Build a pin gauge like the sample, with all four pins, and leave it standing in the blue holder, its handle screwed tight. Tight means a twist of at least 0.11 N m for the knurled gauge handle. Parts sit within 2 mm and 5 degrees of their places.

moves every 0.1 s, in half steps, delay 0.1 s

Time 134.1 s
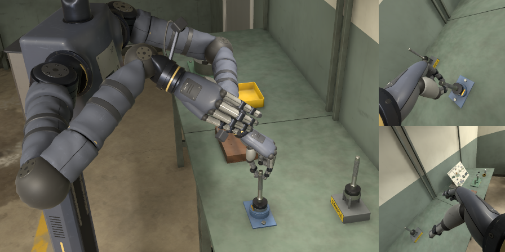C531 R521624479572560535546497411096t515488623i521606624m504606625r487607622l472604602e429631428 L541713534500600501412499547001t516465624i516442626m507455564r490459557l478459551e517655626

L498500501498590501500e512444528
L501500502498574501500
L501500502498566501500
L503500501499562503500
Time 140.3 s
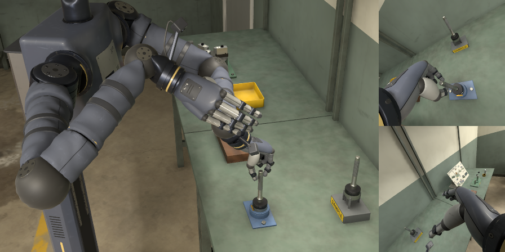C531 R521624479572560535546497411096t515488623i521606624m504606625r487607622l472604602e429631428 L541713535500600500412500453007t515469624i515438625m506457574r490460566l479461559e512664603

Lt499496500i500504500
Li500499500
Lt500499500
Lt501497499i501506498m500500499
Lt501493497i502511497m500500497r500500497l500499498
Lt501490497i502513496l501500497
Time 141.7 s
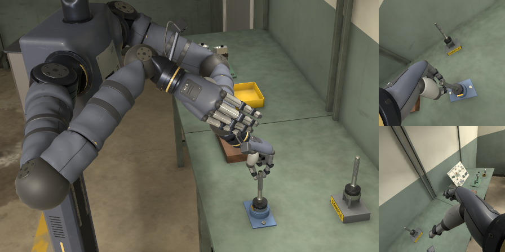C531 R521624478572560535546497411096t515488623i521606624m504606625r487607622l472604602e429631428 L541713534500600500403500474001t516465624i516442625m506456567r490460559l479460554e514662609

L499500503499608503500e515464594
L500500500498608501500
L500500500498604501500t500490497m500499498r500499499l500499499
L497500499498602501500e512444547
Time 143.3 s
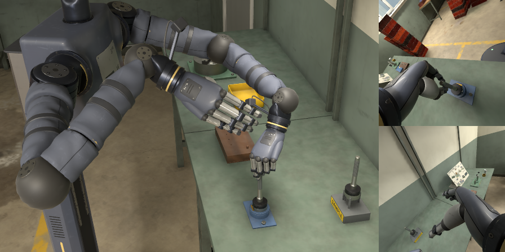C531 R521624479572560535546497411096t515488623i521606624m504606625r487607622l472604602e429631428 L541713535500600500566500575002t516465624i516442625m507455563r490457556l478458551e519651615

L500500500502584499500
L499498503502554499500e487478421
L499498503502522499500t498490497
Lt496493498i501508498
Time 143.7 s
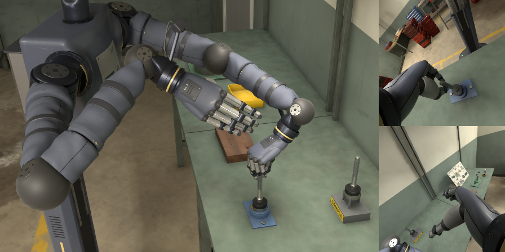C531 R521624478572560535546497411096t515488623i521606624m504606625r487607622l472604602e429631428 L541713534499600499597501525002t517466624i516443625m507455563r490457556l478458551e516648593

Lt496495498i501506498
Lt497493498i501508498m500500501
hold
Lt500496499i501505499r500500501l501500501
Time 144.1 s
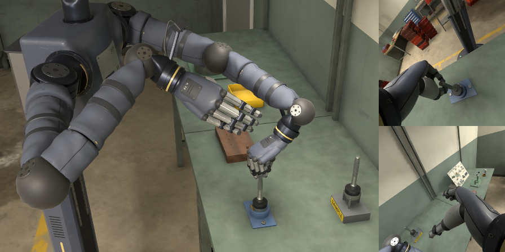C531 R521624479572560535546497411096t515488623i521606624m504606625r487607622l472604602e429631428 L541713535499600500597501523002t514466624i516443625m507455563r490457556l478458551e516647592

Li501503499m500500501l500500501
Lt500504501i500492502m500502506l500500501
Lt500520503i501476503m499500530r500501502l501501501
Lt499535501i504462501m497471555l500500501
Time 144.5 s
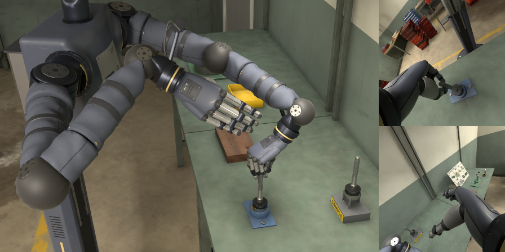C531 R521624478572560535546497411096t515488623i521606624m504606625r487607622l472604602e429631428 L541713534500600500597500523003t514467624i516442626m507455564r490457557l478458552e516647592

Lt501538497i504465497m499439551r500502506l501502503
Lt501526496i506477496m501442527r500501504l501502506
Li504488497m502465505l500501503
Lm501488499r500500502l500500502
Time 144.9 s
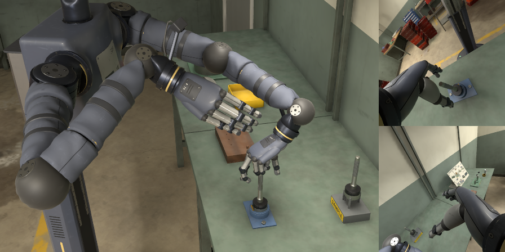C531 R521624478572560535546497411096t515488623i521606624m504606625r487607622l472604602e429631428 L541713534500600500597500523090t515508624i521400626m505405626r490460562l479461556e516647592

Lr500501503l500500502
Lr500500502
Ri501500500r500495501 Lr500500502l500500502
Rm501500500r500472499l501485506
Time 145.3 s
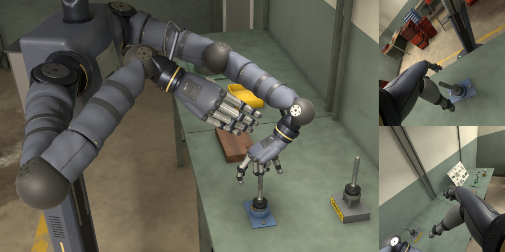C531 R521624478572560535546497411096t515488623i521606624m504606625r487607622l472604602e429631428 L541713535500600500597500523096t515512623i523395625m506394625r490460565l479461559e516647592

Ri502500500m502500500r501441477l505454502
Rr502443452l507438477
Rr504470449l505456453
Rl502485461
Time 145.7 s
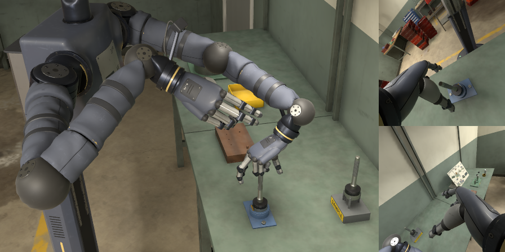C531 R521624478572560535546497411096t515488623i523605624m506606625r489546597l476555602e429631428 L541713534500600500597500523096t515512623i523395625m506394625r490460566l478461560e516647592

Rl501500480
hold
Rt500506501i500490501m500493500l501500497 L500500500500490500500t500494501i501507501m500507500
Rt500512501i500485501m500488500 L500500500500460500500t500489501i501513501m500512500
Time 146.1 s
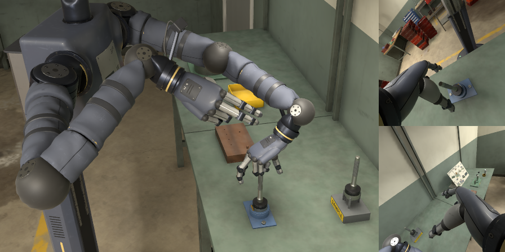C531 R521624478572560535546497411096t515488623i523606624m506606625r490541567l478539561e429631428 L541713534500600500597500523096t515512623i523395625m506394625r490460566l478461560e516647592

Rt500512501i500487500m500488500 L501500502500428500500t500488501m500512500
Rt500513500i501489500m500488500 L502500503500404500500t500488500i500505498m500512500e516512626
Rt500512500i501488500m500488500 L500500504500396500500t500488500i500507499m500512500
Rt500512500i500488500m500488500 L497498502497398499500t500488500i500511500m500512500
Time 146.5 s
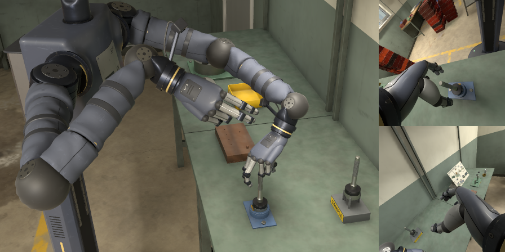C531 R521624478572560535546497411073t515502624i523588625m506592625r490540567l479539560e429631428 L541713534500600501576499565075t515498624i524409626m506408625r490460566l478461560e519650610

Rt500512500i500488500m501488500 L497498499497404499500t500488500i500512500m500512500e503478589
Rt500511500i500488500m501488500 L499498498497416499500t500489500i500512500m500512500
Rt500510500i500495500m500488500 L499498498500428500500t500490500i500512500m500512500
Rt500509500i500495500m500495500 L497500499500434500500t500491500i500511500m500505500
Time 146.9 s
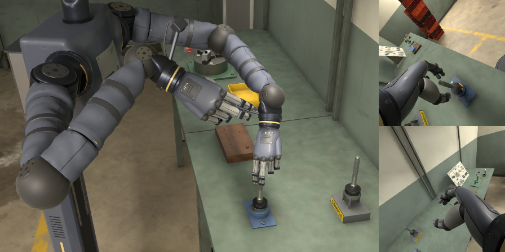C531 R521624479572560535546497411045t515516624i524574625m506578625r490540567l479539560e429631428 L541713535500600501523499597048t515485624i524421625m506422625r490460566l478461560e520646629

Rt500503500m500495500 L497500499498434501500t500497500i500506500m500505500e498492520
Rt500504500 L497500499498434501500t500497500i500503500e488532519
Rt500507499i499496499m500495499r500500499l500500499 L499500498500432500500i500502500m500502500e480564513
Rt500501500i500499500m500499500l500499500 L502500499499426498500t500499500i500501500m500501500e471586499
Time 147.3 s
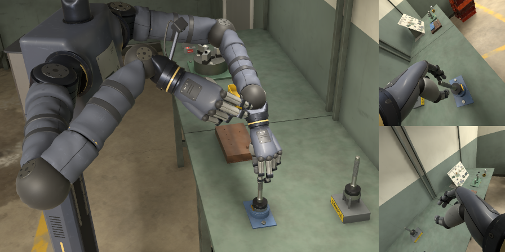C531 R521624479572560535546497411028t515525625i524567625m507568625r490540567l479539560e429631428 L541713534499600501469499595029t515476625i524433626m506432625r490460566l478461560e519645634

Rt500499500l500500501 L503500501501410497500t500498500e468592478
Rt500498500l500500501 L503500501502398499500i500499500
Ri500501500 L502498499500404500500
L500498500497422499500
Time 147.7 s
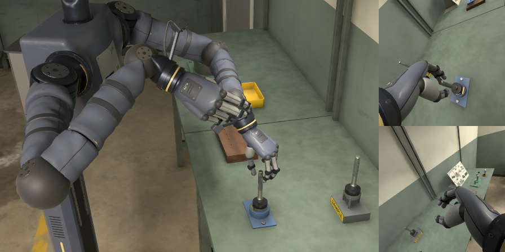C531 R521624479572560535546497411025t515527624i524566625m507566625r490540566l479539560e429631428 L541713535499600500418499558026t515474625i524434626m506433625r490460566l478461560e513662630

L500502504486450504500
L500502507474474507500
L502502511469486507500e483518541
R502506508502498499500 L501502509466488507500e481516542
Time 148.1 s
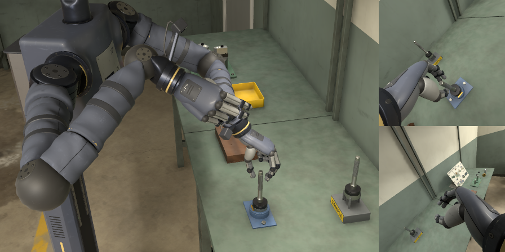C531 R521624478572560535546497411025t515527624i524567625m507566625r490540566l479539560e429631428 L541713534498599489402500521025t515473625i524433626m506433625r490460566l478461560e510669627

R510528517507486496500 L500502507465486505500
R517554525511474495500 L499502506467486504500
R519574528513470494500 L499502506467486504500
R522586531515470493500 L499502506466488502500
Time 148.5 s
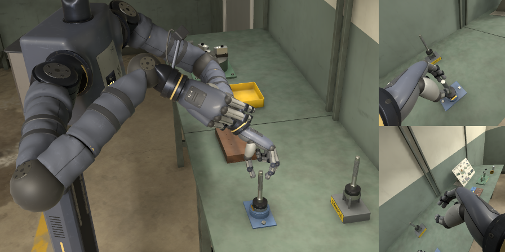C531 R524630482569557544554499416025t515527624i524567625m507566625r490540566l479539560e425632427 L541713535496593464401500511025t515473625i524433626m506433625r490460566l478461560e505673635

R524590535515470493500 L499504506466488502500
R524592535514470492500 L500502507465486500500
R522594531514470492500 L500504507465486500500
R521596530516468492500 L498506504467486499500e458530523
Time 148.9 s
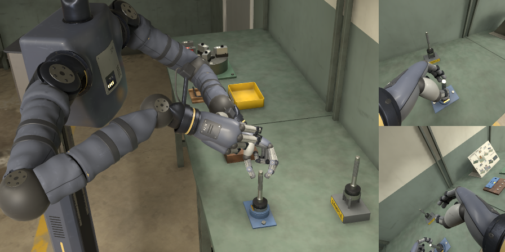C531 R528648490560548564572504430025t515527624i524567625m507566625r490540566l479539560e419637427 L541713535499581442400500501025t515473625i524433626m506433625r490460566l478461560e497680642

R521596530515468493500 L497504502466486498500
R522594531515470493500 L498504504465486496500
R522594531515470493500 L498506504465486496500
R523594533515470493500 L498506504466486495500
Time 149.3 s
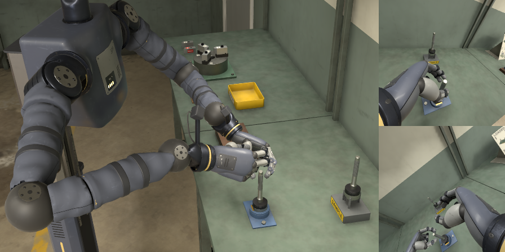C531 R532668497545537581586507449025t515527624i524567625m507566625r490540566l479539560e421646429 L541713535507564423400500491025t515473625i524433626m506433625r490460566l478461560e487687647

R523590530515472493500 L498504504468486494500e438540494
R524586528512474493500 L497504502468488494500
R523586526512472493500 L498504501468488494500
R523592530513470494500 L497506499467486492500
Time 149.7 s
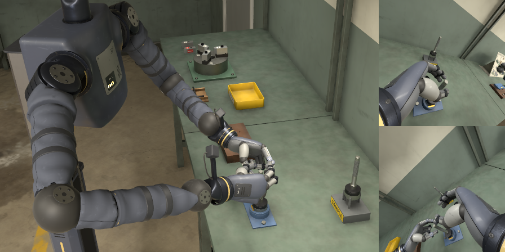C531 R537687504528526593595506470025t515527624i524567625m507566625r490540566l479539560e434649432 L541713536517543411402500481025t515473625i524433626m506433625r490460566l478461560e474695646

R523594533513470494500 L497506499466486490500
R521592534515470493500e591544564 L496506500466486490500
R517572527515472493500e583538566 L497504499466486490500
R514548519513474494500e569530563 L498506501470486490500
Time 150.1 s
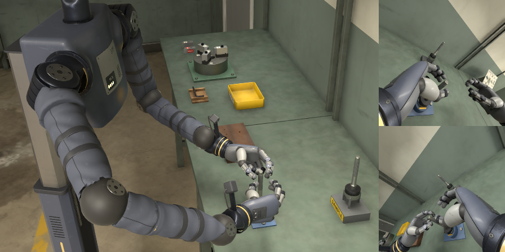C531 R541706511507515599600503492025t515527624i524567625m507566625r490540566l479539560e454654442 L541713535528519406404500472025t515473625i524433626m506433625r490460566l478461560e452705634

R508524509507482496500 L495508503482490494500
hold
R500500500
L501500502
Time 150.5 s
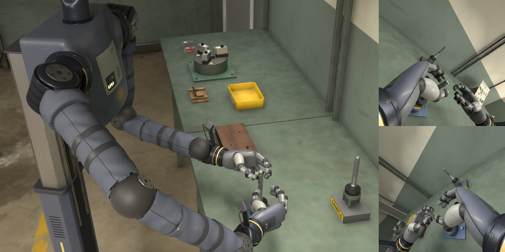C531 R542713514494508599600500506025t515527624i524567625m507566625r490540566l479539560e464659451 L541714536534504406406500466025t515473625i524433626m506433625r490460566l478461560e434707614

hold
hold
hold
hold
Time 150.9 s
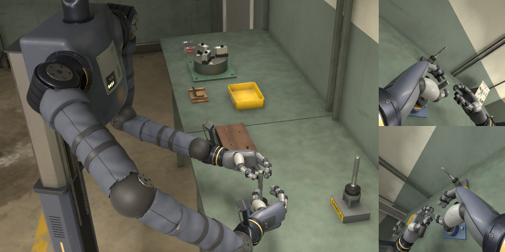C531 R542713514494509599600500506025t515527624i524567625m507566625r490540566l479539560e464659451 L541714536534504406406500466025t515473625i524433626m506433625r490460566l478461560e434707614

R499520514e512508516 L500498500
R498542532e519520531 L502498499
R498550543
R498548546
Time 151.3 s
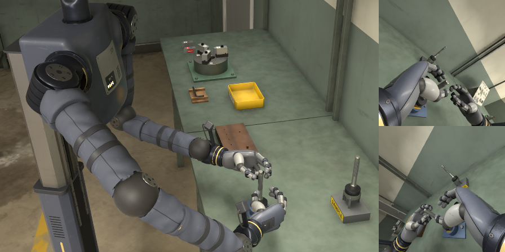C531 R542717517494509599600500506025t515527624i524567625m507566625r490540566l479539560e466661454 L541714536535504406406500465025t515473625i524433626m506433625r490460566l478461560e434707614

R496536551 L500500500499500498500
R496522554
R498512546
R498506534
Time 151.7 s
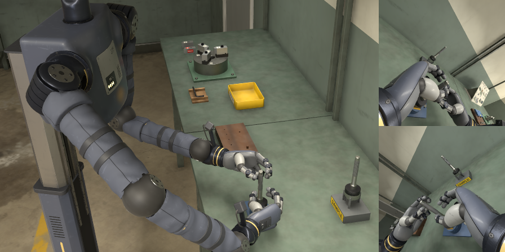C531 R542725528494509599600500506025t515527624i524567625m507566625r490540566l479539560e468667461 L541714536535503406406500465025t515473625i524433626m506433625r490460566l478461560e434707612

R500502519
hold
hold
hold
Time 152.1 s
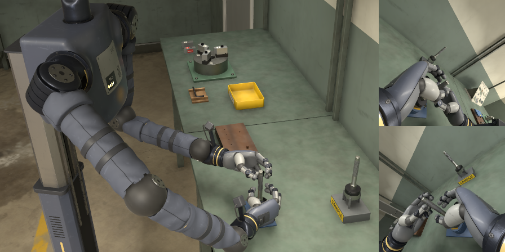C531 R542725533494509599600500506025t515527624i524567625m507566625r490540566l479539560e469669463 L541714536535503406406500465025t515473625i524433626m506433625r490460566l478461560e434707612

Rt500504500i500495500m500495500 Lt500494500i500506500m500505500
L499500503
Rt500504500i500495500m500494500 Lt500495500i500506500m500505500
Rt500504500i500495500m500494500 Lt500495500i500506500m500505500
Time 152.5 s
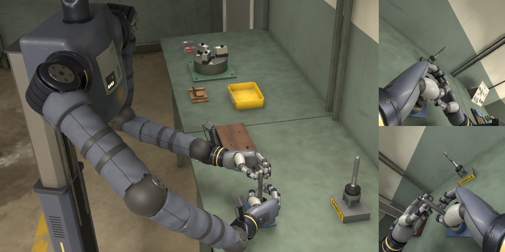C531 R542725533494509599600500506018t515530624i524563625m507562626r490540566l479539560e469668463 L541714536535504406406500465016t515468625i524438626m506438625r490460566l478461560e434707613

Ri500495500m500494500 Lt500495500i500506500m500505500
Rt500503501i500494500m500499500 Lt500497500i500503500m500505500
R498500501t500504500i500496500 Lt500497499i499503499m500501499
Rt501512496i499494497m499492496r500500499l500500498 Lt502483494i498509497m500506496r500500499l500500499
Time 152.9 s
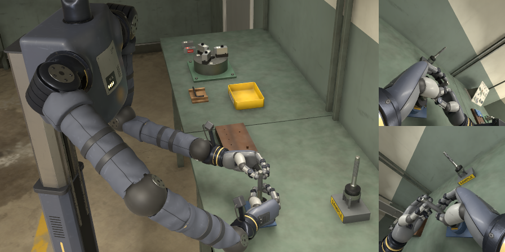C531 R542725532494509599600500506011t515533625i524558626m507559626r490540566l479539560e469668463 L541714536535503406406500465010t515467625i524442626m506442626r490460566l478461560e434707613

Rt503525489i497487494m499485493r500500497l501500497 Lt503470487i497515494m499513493r500500497l501500497
Rt504534482i496481491m498480489 Lt505462480i496520491m499517491
Ri496482492m498481490r500500497l501501497 Lt505463481r500500497l501499497
Rt504533483i495481492m497480490r500500497 Lr500500497
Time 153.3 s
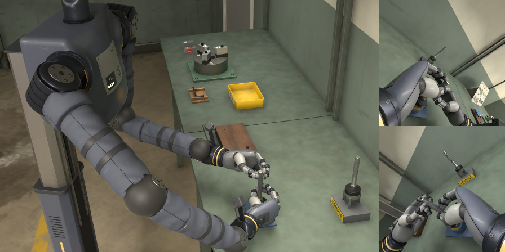C531 R542726533494509599600500506007t515536624i525557625m508557625r490540563l479539557e468669463 L541714536535503406406500465007t515465624i526443626m505443625r491460563l479461557e434707613

Rr500500497l501500498 Ll500500498
Rr500500497l500500498 Lr499500497l500500498
hold
Rt505534483r500501497l500500498 Lr500499497l500499498
hold
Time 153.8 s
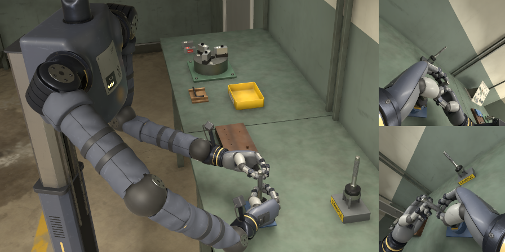C531 R542725533494509599600500506006t515535624i524556625m507557626r490540559l479540554e468668463 L541714536535504406406500465006t516465625i528444626m506443625r490460559l479460554e434707613

Rl500501498 L500496500
Rr499501499 Li492519491r500499499l500499498
hold
hold
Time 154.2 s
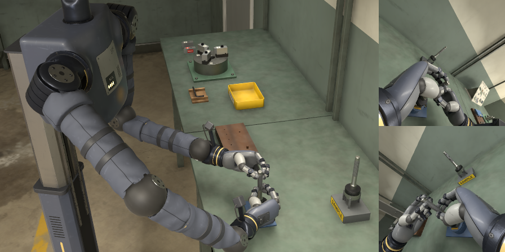C531 R542725532494509599600500506006t515535624i524556625m507557626r490542557l478541552e468668463 L541714536535504406406500465006t516465625i529444625m506443625r490459557l478458551e434707613

R496500500500516500500r500501499l500501499 L504494500499516498500t505462480i490520490m499515492r499499499
R494500501500532500500 L507496500499532498500
R493500504500538500500 L508498505500538500500
R490500504500534500500 L506502506501534502500
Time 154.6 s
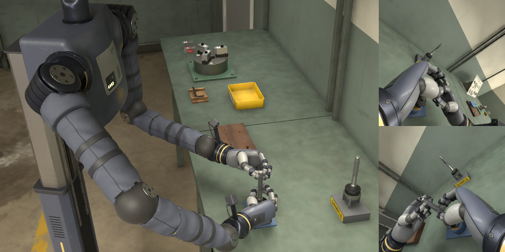C531 R542725532509509599600500491006t515535624i524556625m507556626r490542556l478542551e464670459 L541713535520503402402500480006t513465624i523443626m503443625r490458556l478458551e443707623

R492500502501522502500 L504502502501522502500
hold
hold
L498502501502500499500
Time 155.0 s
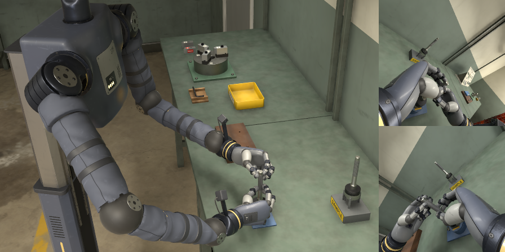C531 R541725532522509597598500478006t515535624i525557626m507557626r490543556l478542551e455675457 L541713536507503400400500493006t513465624i523443626m503443625r490458556l478458551e455705634

hold
hold
R497500502500516500500 L503502501500516500500
R492500502500530500500 L506502501500530500500
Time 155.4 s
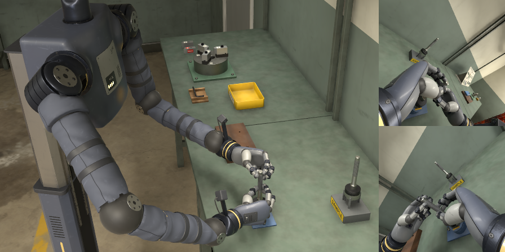C531 R541725532523509597597500477006t515535624i524556625m507556626r490543556l478542551e455676457 L541713536506503400400500494006t513464624i523443626m503443625r490458556l478458551e455705634

R494500501500522500500 L504502502500524500500
R497500502
R498500501500502500500
hold
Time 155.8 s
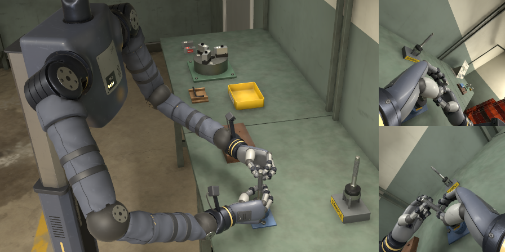C531 R541725533535509593593500465006t515535624i525557626m507557626r490543556l478542551e447682458 L542713536493503400400501507007t514464624i523443626m503443625r490458556l478458551e463702639

hold
hold
Rt502518493i497490496m499490495 L500500500501500502500t503480493i499511496m501509496
Rt500501500i500499500m500499500 Lt500501500i500501500m500501500
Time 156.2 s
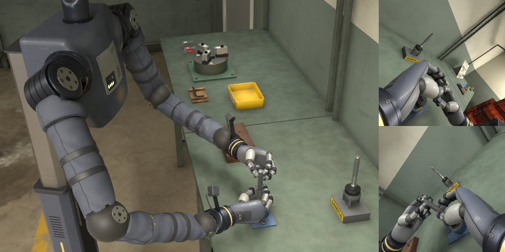C531 R541725533536509593593500464006t515535624i524557626m507557626r490543556l478542551e447682458 L542713536493503400400500507007t514465624i523443626m503443625r490458556l478458551e463702639

Rt500499500i500501500m500501500 Lt500501500i499498500m500499500
Rt500498500i500502500m500502500 Lt500502500i499497500m499497500
Rt500497499i500503499m500503499 Lt500502500i499496500m499496500
R500498500500498500500t500493500i500508499m500508499r500499502l500499501 L500500500500498500500t500507500i500492500m500492500r500501502l500501501
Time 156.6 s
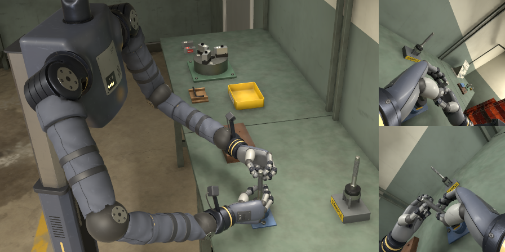C531 R541726533536509593593500464012t515533624i524560626m507560627r490543556l478542551e447682458 L542713536493504400400500507013t514468625i522440626m503440625r490458556l478458551e464701639

R503498501502486499500i500508499m500509498r500497503l501498505 L497500499500486500500t501506500i501494500m502493500r501503503l501503503
R506498499502474499500t500497501i499505500m500505500r500498506l500499504 L493498497500474500500t501503499m503497500r500501506l500501504
R507500500500468500500i499501500m500501500r500499504l501498504 L493500497500468500500r500500504l500501503
R507500500498468501500m500499500l501499504 L495500496500466500500t501500500r500501503l500499504
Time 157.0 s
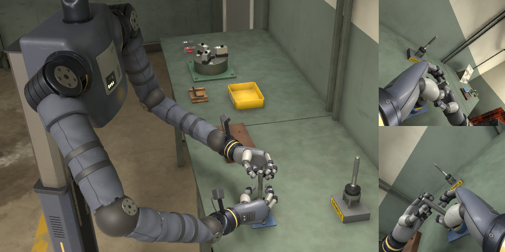C531 R541725533524508597597500476026t515527624i524567625m507568625r490540561l478540555e452678457 L541713536505504400400500495024t514473624i523434626m505434625r490460561l478460554e459704637

R504500500500466500500i500499500r500500502l501500504 L493500497500466500500m501500500r500500502l501501504
R504500500500468500500r500500502 L493498500499468498500r500500502l501501504
R503498501500480500500r500500502 L496500500500480500500r500500502
R502498499r500500502l500500501 L500500500500492500500r500500502
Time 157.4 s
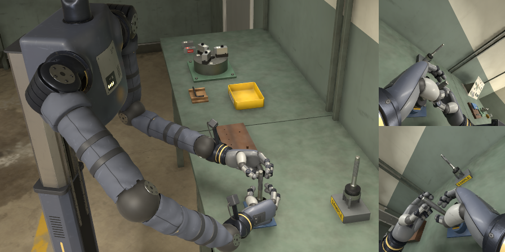C531 R541725533501508600600500499025t515527625i524566625m507567625r490540563l479539559e465670460 L541713535528503404404500472024t515473624i523434626m506434625r490460564l479461559e441707622

Rr500500502
hold
Lr500500501
hold
hold
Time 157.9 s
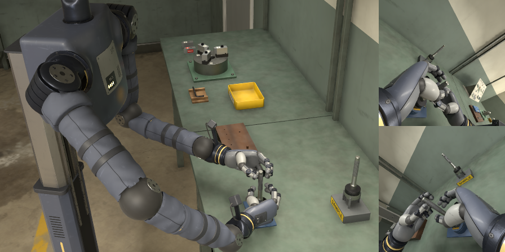C531 R541725533500508600600500500025t515527625i524566625m507567625r490540566l479539560e466670461 L541713536530504405405500470024t515473624i523434626m506434625r490460565l479461560e439708619

hold
L498502501
hold
hold
hold
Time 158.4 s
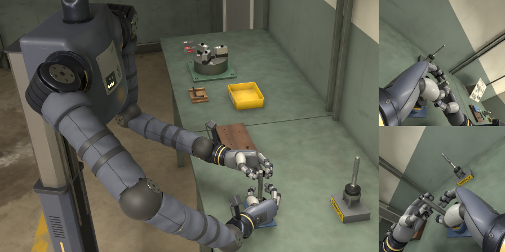C531 R541725533500508600600500500025t515527625i524566625m507567625r490540566l479539560e466670461 L541714536530504405405500470024t515473624i523434626m506434625r490460566l479461560e438708618

Rt500505500i500496500m500495500 Lt500495500i500507499m500505500
hold
R499500503t500505500i500496500m500495500 Lt500495500i500506500m500505500
Rt500505500i500496500m500495500 Lt500495500i500504500m500505500
Rt500505500i500496500m500495500 Lt500496500i500505500m500505500
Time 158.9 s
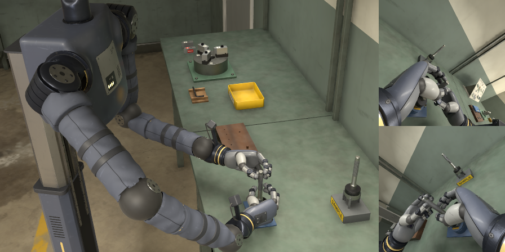C531 R541725533500508600600500500015t515532625i524562625m507562625r490540566l479539560e466670461 L541714536530504405405500470014t515468624i523440625m506439625r490460566l479461560e438708618

R500500500t500505500i500495500m500497500 Lt500495500i500501500m500505500
Rt500500499i500495500m499500500 L499500498t501492497i499504498m500503498
Rt501514495i499494498m499493497r500500499l500500499 Lt502478491i498510496m499509495r500500498l500500498
Rt503528488i497488495m499486493r500500497l500500497 Lt504466483i497517492m499515491r500500497l501500497
